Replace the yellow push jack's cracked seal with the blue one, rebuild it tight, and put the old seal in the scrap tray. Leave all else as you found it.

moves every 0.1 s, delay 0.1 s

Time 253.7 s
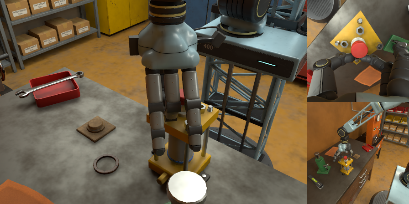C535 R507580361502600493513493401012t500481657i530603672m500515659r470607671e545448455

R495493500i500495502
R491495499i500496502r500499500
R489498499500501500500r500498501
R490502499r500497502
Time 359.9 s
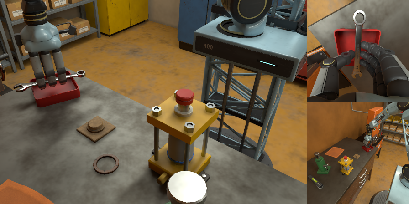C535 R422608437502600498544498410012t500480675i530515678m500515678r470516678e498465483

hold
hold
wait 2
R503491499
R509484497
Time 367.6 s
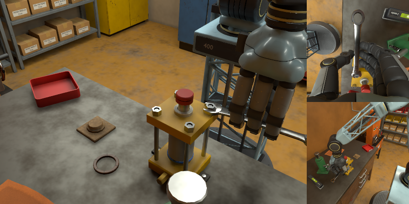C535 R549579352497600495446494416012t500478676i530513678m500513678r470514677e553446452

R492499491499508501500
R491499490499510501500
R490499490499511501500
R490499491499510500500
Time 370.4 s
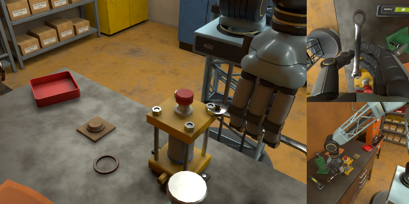C535 R550579348496600496434494425012t500480676i530514678m500515678r470515677e553448449

R509493496500495500500
R502489500500490500500e496499506
R496489503499481500500
R494492504499473500500
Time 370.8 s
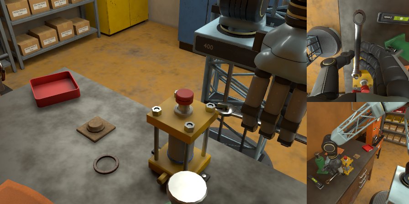C535 R553576346497600495442494419012t500480675i530514678m500515678r470515677e553448449

R494499505500469500500
R494506504500470500500
R494511503500477500500
R496511502500485500500
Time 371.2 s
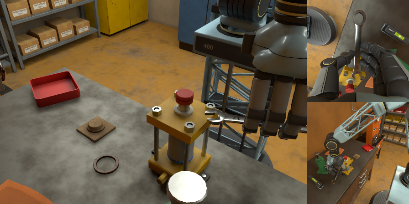C535 R550576348499600493480493402012t500480675i530514678m500515678r470515677e550447452

R497507501500492500500
R494503500
R493500501
R495499501
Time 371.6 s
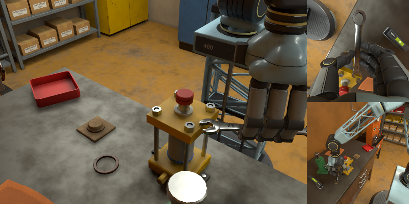C535 R548579348500600493490493401012t500480675i530514678m500515678r470515677e547448451

hold
R499499500
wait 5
R497500500
R494499500
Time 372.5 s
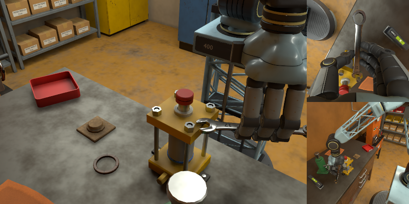C535 R547579348500600493490493401012t500480675i530514678m500515678r470515677e547448451

R493499500
R495499500
R495500500
R495500500
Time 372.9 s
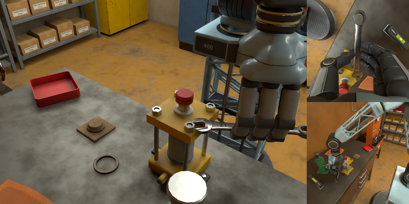C535 R545579348500600493490493401012t500480675i530514678m500515678r470515677e546448451

R496499500
hold
hold
hold
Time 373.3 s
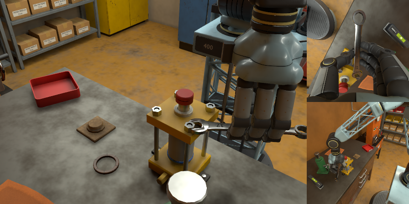C535 R544579348500600493490493401012t500480675i530514678m500515678r470515677e546449451

R496500500
R492500499
R490500498
R491499497500501500500
R494499491500511500500
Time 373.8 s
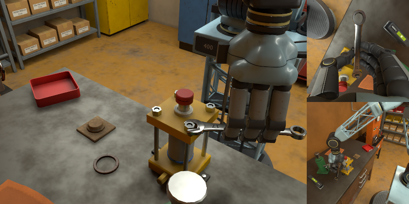C535 R541579348500600493489493401012t500480675i530514678m500515678r470515677e545449451

R495499483500522500500
R493500479501527500500
R491499479500528500500
R489499480500527501500
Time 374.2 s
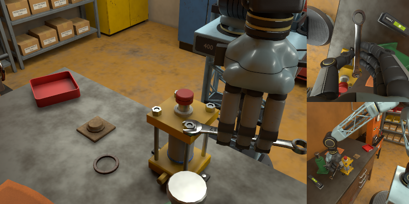C535 R539579342499600494466494406012t500480675i530514678m500515678r470515677e545451446

R488499482500526501500
R487500484500525500500
R486499486499523500500
R485499487500521501500
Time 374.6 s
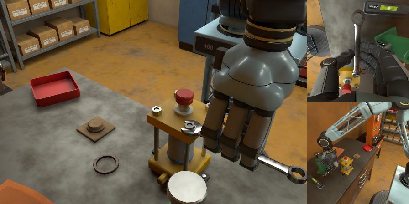C535 R535579335497600496435495424012t500480675i530514678m500515678r470516677e545454439

R485500489500520501500
R485500490500518501500e496506491
R485499492499517500500e495505492
R484499492499516500500
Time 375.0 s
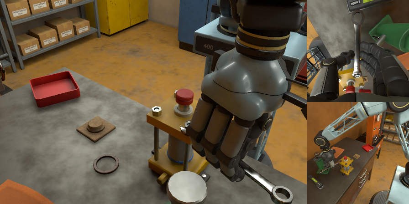C535 R531579330495600497417494445012t500479675i530513678m500514678r470516677e545456435

R485499494500515501500
R489499496500510501500
R492500498
Ri500491497r500489496
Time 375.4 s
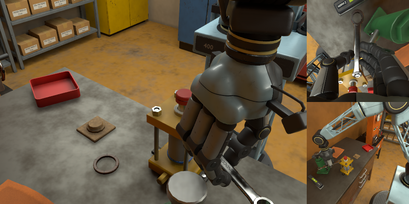C535 R527579328495600498408494461012t500479676i530513677m500514678r470515677e545458432

hold
R496499500
R499499501500498500500
R501500502500495500500
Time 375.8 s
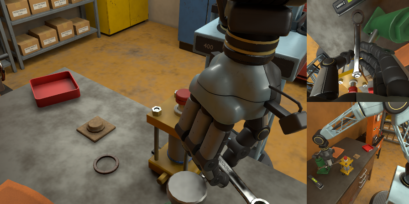C535 R527579328495600498408494462012t500479676i530513678m500514678r470515677e545458432

R501500502
hold
R500499502
hold
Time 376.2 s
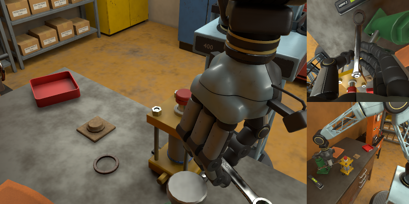C535 R527579328495600498409494458012t500479675i530514678m500514678r470515677e544457433

hold
Ri500489495m500488495
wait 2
R500500501500499500500
R500500501500498500500
R500499501500498500500
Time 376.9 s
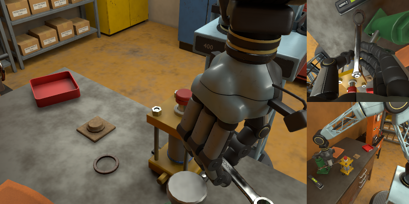C535 R528579328495600497410494458012t500480675i530514678m500515678r470515678e545457433

R500499500
R501499500
R502500498
R505499495
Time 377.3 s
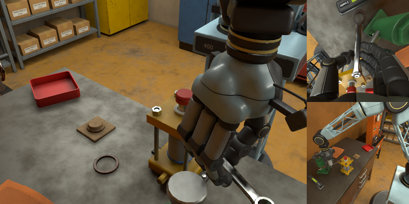C535 R528579328495600497410494456012t500480675i530515678m500515678r470515678e545457433

R508499491
R510499489
R511497488
R507489492
